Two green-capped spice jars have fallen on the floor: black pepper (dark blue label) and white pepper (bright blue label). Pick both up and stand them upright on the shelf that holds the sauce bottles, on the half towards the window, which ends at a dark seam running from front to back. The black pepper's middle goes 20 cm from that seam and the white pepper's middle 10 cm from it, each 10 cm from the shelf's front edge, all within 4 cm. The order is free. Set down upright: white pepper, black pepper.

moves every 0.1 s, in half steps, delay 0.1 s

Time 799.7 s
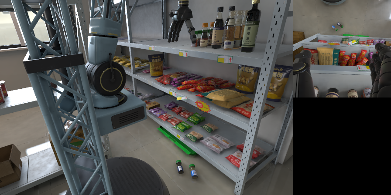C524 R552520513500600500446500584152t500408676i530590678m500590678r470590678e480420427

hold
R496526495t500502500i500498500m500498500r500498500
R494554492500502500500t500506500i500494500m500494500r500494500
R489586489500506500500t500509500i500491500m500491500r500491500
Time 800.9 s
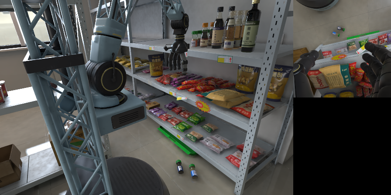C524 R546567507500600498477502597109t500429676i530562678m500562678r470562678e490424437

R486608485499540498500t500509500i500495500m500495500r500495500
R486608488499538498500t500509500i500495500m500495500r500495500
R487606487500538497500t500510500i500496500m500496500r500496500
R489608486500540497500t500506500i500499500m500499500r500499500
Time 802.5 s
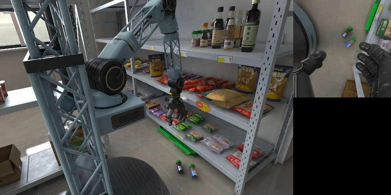C524 R541658500500600495579503561080t500447676i530550678m500550678r470550678e521473488

R504608499500538497500
R507608499500540497500
R508608501500540497500
R507610502500538497500
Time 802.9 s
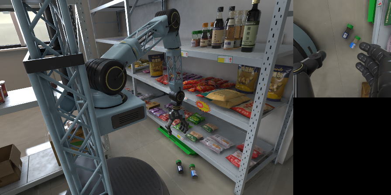C524 R542684500500600494594502533080t500447676i530550678m500550678r470550678e529500498

R508610501500536497500
R510612503500534497500
R514612505500530497500
R515612506500524497500
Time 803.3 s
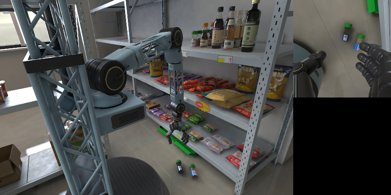C524 R544704500499600493599502511080t500447676i530550678m500550678r470550678e532517501

R516612508500520497500
R519612511500514497500
R520610512500508497500
R517598512
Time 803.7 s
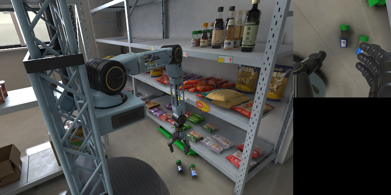C524 R548727502499600492600501498080t500447676i530550678m500550678r470550678e533541503

R516582511
R515560509
R509544505
R505524504
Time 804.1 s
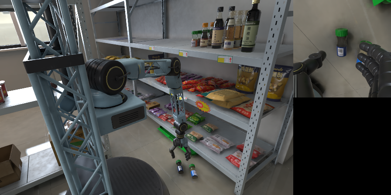C524 R551743504499600492600500498080t500447676i530550678m500550678r470550678e531559503

hold
hold
hold
R499544496502496499500t500502500i500498500m500498500r500498500
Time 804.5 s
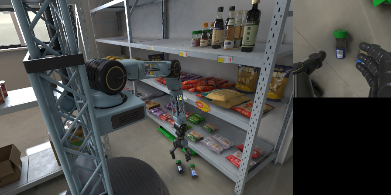C524 R551745504500600493600500498080t500447676i530550678m500550678r470550678e531563503

R499586493503492500500t500505500i500495500m500495500r500495500
R496602488501492502500
R499584493t500505500i500495500m500495500r500495500
R499564496t500505500i500495500m500495500r500495500
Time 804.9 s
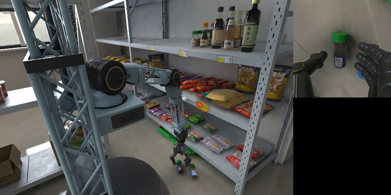C524 R551761503500600493600501502072t500451676i530546678m500546678r470546678e530576499

R499546496t500505500i500495500m500495500r500495500
R502522499t500505500i500495500m500495500r500495500
Rt500505500i500495500m500495500r500495500
Rt500505500i500495500m500495500r500495500
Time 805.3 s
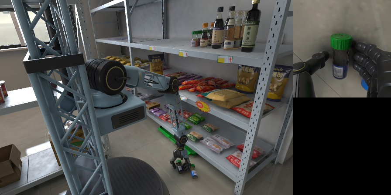C524 R551769502500600493600500502060t500457676i530540678m500540678r470540678e527587497

Rt500505500i500495500m500495500r500495500
Rt500505500i500495500m500495500r500495500
R500500500t500505500i500495500m500495500r500495500
Rt500506500i500495500m500495500r500495500
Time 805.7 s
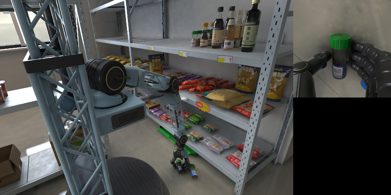C524 R551769502500600494600500502050t500461676i530535678m500535678r470535678e527587496

Rt500506500i500495500m500495500r500495500
Rt500506500i500495500m500495500r500495500
Rt500506500i500495500m500495500r500495500
Rt500501500i500495500m500495500r500499500
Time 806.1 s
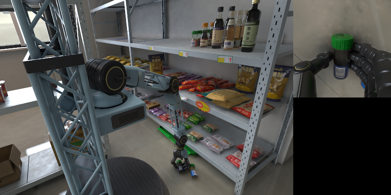C524 R551769502500600494600500502037t500468676i530529678m500528678r470529678e527587496

Ri500499500m500495500
Rt500506498i500498499m500498499r500497499
Rt500514496i500495498m500496498r500493498
Rt500521493i500491497m500492497r500489497
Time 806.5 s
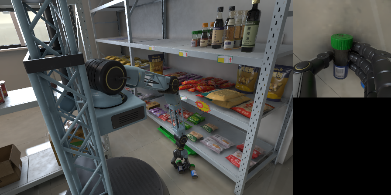C524 R551769502500600494600500502035t500468676i530527678m500527678r470529678e527587496

R500500500t500522493i500489497m500490497r500488497
Rt500521493
hold
hold
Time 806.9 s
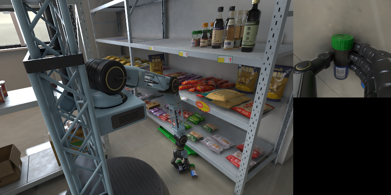C524 R551769502500600494600500502033t500470676i530527678m500526678r470529678e527587496

hold
hold
R499476498
R499448498
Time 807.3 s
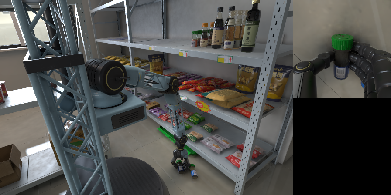C524 R550768502500600493600500502033t500470676i530527678m500526678r470529678e528586497

R497412500
R492392499
R491380505
R489380509
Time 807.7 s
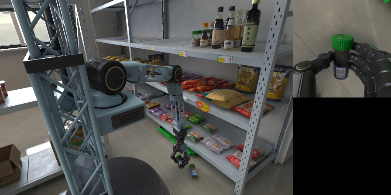C524 R549747502501600494600499502033t500470676i530527678m500526678r470529678e534564500

R487382515
R483382521499502498500
R479384529500506497500
R477388536504508495500
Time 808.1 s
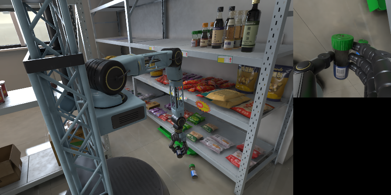C524 R546723506502600495600498501033t500470676i530527678m500526678r470529678e532539504

R476392541505510491500
R473394547507512489500
R469396552509514485500
R469398555512516483500e452406510
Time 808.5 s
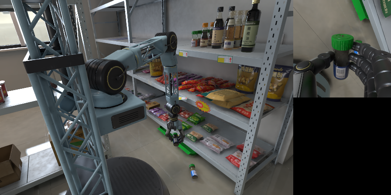C524 R542704514508600500599492493033t500470676i530527678m500526678r470529678e526522507

R467400556515516481500e457408500
R471400553517516479500e464412493
R467400556520516480500e467416487
R467400556520516480500e474422482
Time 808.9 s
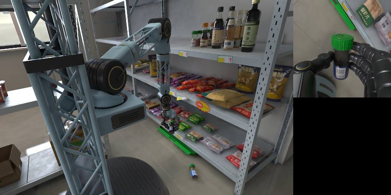C524 R535683526523597509596479480033t500470676i530527678m500526678r470529678e517503507

R469400555520516480500e483430478
R469402555520516480500e483436478
R470402556522516480500e480440480
R467402556524516482500e478446482
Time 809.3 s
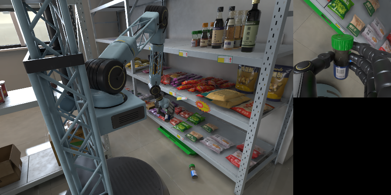C524 R528660539540589521588469463033t500470676i530527678m500526678r470529678e512485502

R467400556524514482500e476450483
R469402557524514482500e481456482
R469404557525514483500e482462484
R470402556525514483500e483466485
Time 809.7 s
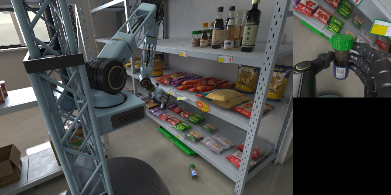C524 R522639551553579530579467449033t500470676i530527678m500526678r470529678e508475498

R469402557526512482500e487472487
R469404557526512482500e485478491
R470404556528512483500e487482493
R470402556528512483500e485484494
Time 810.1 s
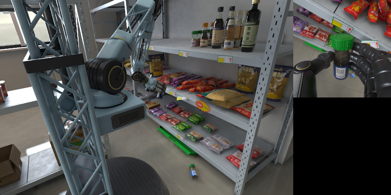C524 R517621561563568538571468438033t500470676i530527678m500526678r470529678e505470496

R470404556528510483500e488490497
R470402559528508483500e492494499
R470402559531508484500e490496503
R471404558531508484500e492502506
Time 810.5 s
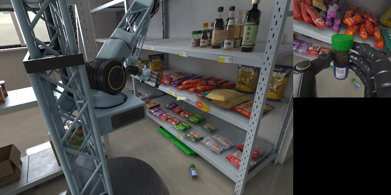C524 R511600573573553544563474427033t500470676i530527678m500526678r470529678e503467494

R470404559531508484500e496508508
R470404559531506484500e500512510
R470404559531506484500e501514512
R471404558532504485500e495514514
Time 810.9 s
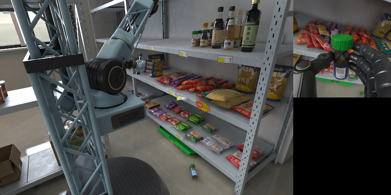C524 R504580584580535549557484419033t500470676i530527678m500526678r470529678e502467495

R473404559529504485500e495512514
R471402561526502488500e499514511
R470402562521500488500e503514510
R473402559518500491500e498508507
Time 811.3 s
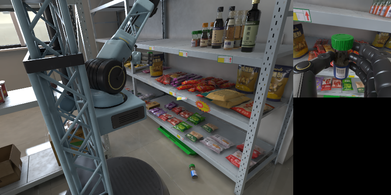C524 R498556598584517552554496416033t500470676i530527678m500526678r470529678e502470497

R473402559515500493500e492502506
R473402559511500494500e494502505
R479402564506498495500e495502504
R490404569505498496500e497502502
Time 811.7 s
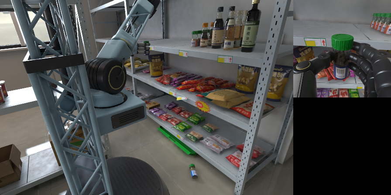C524 R493538608584511552553500415033t500470676i530527678m500526678r470529678e501470498

R508410575e504510505
R524420580e505514509
R550440583e505516509
R567456582e506520511
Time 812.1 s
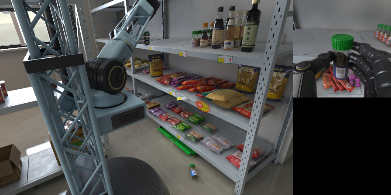C524 R495521624585510552553500415033t500470676i530527678m500526678r470529678e501472500

R584478579
R595494576
R600504569
R600514564
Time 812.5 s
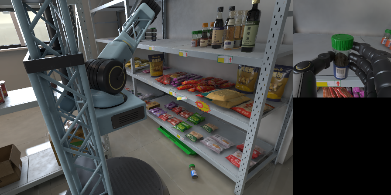C524 R512517640585509552552500415033t500470676i530527678m500526678r470529678e502478503

R591514555
R577512547
R559510533
R541508524
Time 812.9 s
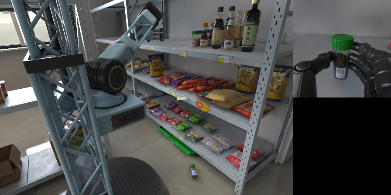C524 R529519651585509552553500415033t500470676i530527678m500526678r470529678e504486506

R523504513
hold
hold
hold
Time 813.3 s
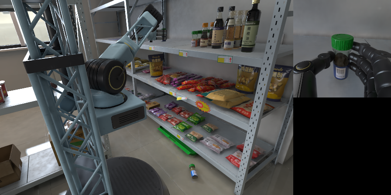C524 R533520654584509553553500415033t500470676i530527678m500526678r470529678e505489507

R502500499
hold
R502500499
R502512499501500502500
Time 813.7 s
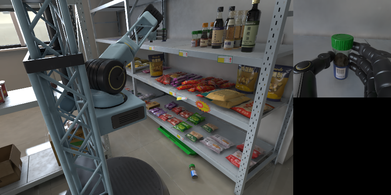C524 R534520654584509553553500415033t500470676i530527678m500526678r470529678e506488507

R503526500
R503532500501500502500
R503524500
R502514499
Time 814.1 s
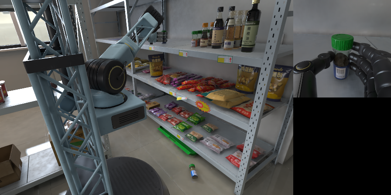C524 R534525654584509553553502415033t500470676i530527678m500526678r470529678e506491508

R502512499
hold
R500506500
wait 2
R500502500t500511497i500494499m500494499r500493499
R500500500t500501500i500499500m500499500r500499500
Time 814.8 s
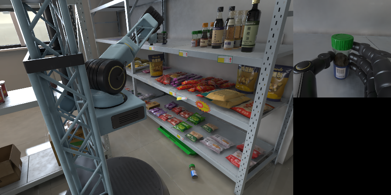C524 R534526654584509553553502415033t500470676i530526678m500526678r470529678e506491508

Rt500499500i500501500m500501500r500501500
R500500500
Rt500500499i500501500m500501500r500501500
Rt500499500i500501500m500501500
Rt500496500i500504500m500505500r500505500
Rt500491500i500509500m500509500r500507500
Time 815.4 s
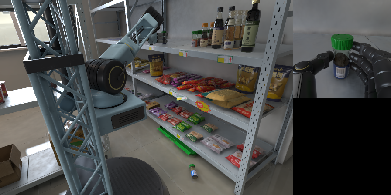C524 R534526654584509553553502415038t500467676i530529678m500529678r470531679e506491508

R495498496t500489500i500511500m500511500r500510500
R484496489t500488500i500512500m500512500r500510500e505496496
R467492477t500489500i500512500m500512500r500511499
R447488465t500490500i500511500m500511500r500510500
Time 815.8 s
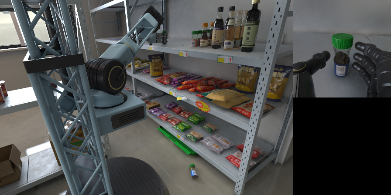C524 R531526652584509553553502416066t500454676i530543678m500543678r470544678e507490507

R426484454r500507500
R411482445
R405484437
R404488433
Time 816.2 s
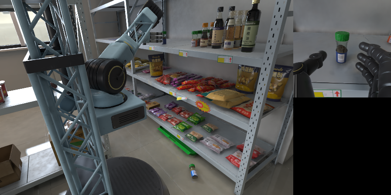C524 R517523643584509554554502416078t500448676i530550678m500550678r470550678e505483505

R408496427
R417512420e489474489
R430528413
R450548410
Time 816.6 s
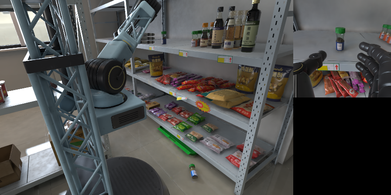C524 R497525625583509554554502416079t500448676i530550678m500550678r470550678e503474500

R468564411
R492578415
R510586421496504501500
R521590426494504502500
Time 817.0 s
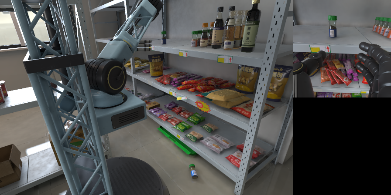C524 R493537609583509554554502416079t500448676i530550678m500550678r470550678e505473499

R527594431491502505500e515502493
R533594431488502507500e513496490
R531590433483502508500e524502489
R533592431477500510500e537514486
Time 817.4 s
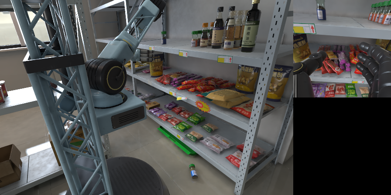C524 R498556595583515553554498416079t500448676i530550678m500550678r470550678e509474497

R534590433476500511500e545516483
R531588433474498512500
R532590434473498514500
R532590434471498515500
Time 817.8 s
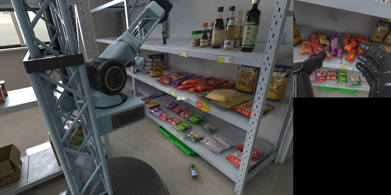C524 R505575581581530551556488418079t500448676i530550678m500550678r470550678e517477494

R532590434471496515500
R532588434473496514500e550520473
R532588434473494514500e552524472
R531590435471494515500
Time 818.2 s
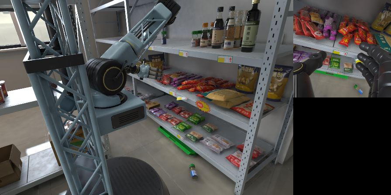C524 R512594568576546546560478423079t500448676i530550678m500550678r470550678e526481489

R532588434474494515500
R534588436474492515500
R535590435474492515500
R534588436474492515500e553530464
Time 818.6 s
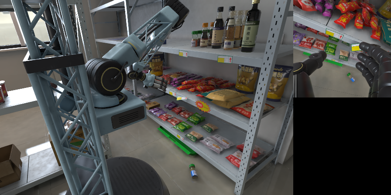C524 R518613554568561539566470432079t500448676i530550678m500550678r470550678e536486484

R535588437475490517500
R536590436475490517500
R538590438475490517500
R538590438475490517500
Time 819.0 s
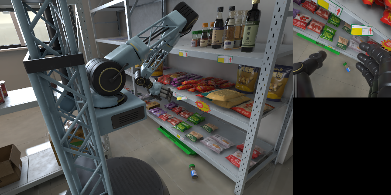C524 R525632541559574531574466442079t500448676i530550678m500550678r470550678e546492477

R539588439476488518500e547534456
R539588439476488518500
R542590440479488519500
R541588442479488519500
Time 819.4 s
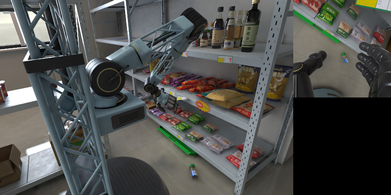C524 R533651529547585522582466454079t500448676i530550678m500550678r470550678e554499469

R542590440479488519500
R543588441479488519500e528538473
R543590441479486519500e528542473
R544590443479486519500
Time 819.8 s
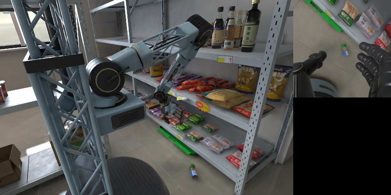C524 R543673515533594511591472469079t500448676i530550678m500550678r470550678e562509462

R544590443482488519500
R547588443484488518500
R546590442487488515500
R545592444489490511500e515560493
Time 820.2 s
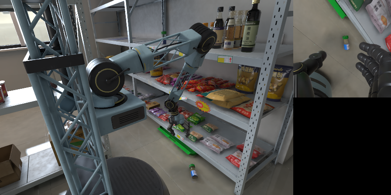C524 R551690504522598503596479479079t500448676i530550678m500550678r470550678e565516461

R545594447492492509500e517570489
R544596453493494508500e514576492
R542598460495494504500
R539604469
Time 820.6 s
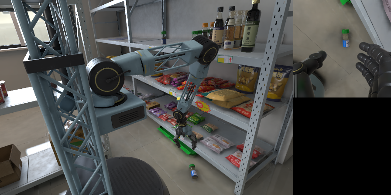C524 R560709494515599498598485485079t500448676i530550678m500550678r470550678e567530460

R537608479
R533610487e500604490
R528604496502500499500
R522594503
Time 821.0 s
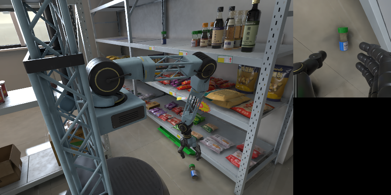C524 R568732490515599497598485487079t500448676i530550678m500550678r470550678e567550460

R517574509
R513556507
R509536505
hold
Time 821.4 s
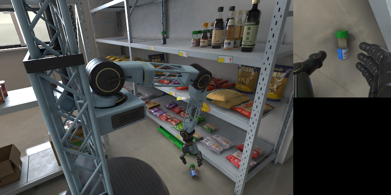C524 R571746491515599498598485487079t500448676i530550678m500550678r470550678e564565462

hold
hold
hold
R508540494500492500500t500503500i500497500m500497500r500497500
